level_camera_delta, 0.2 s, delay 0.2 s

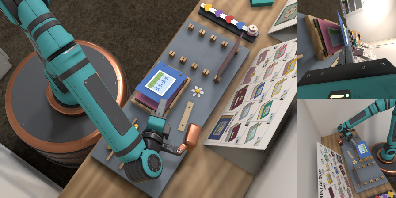R -11 1016 392, 25 30 92, 17 -95 26, 0. Base. Camera 1140, -5 93 37, 100 5 0

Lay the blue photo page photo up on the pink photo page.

R499507499500500500499 B500500500
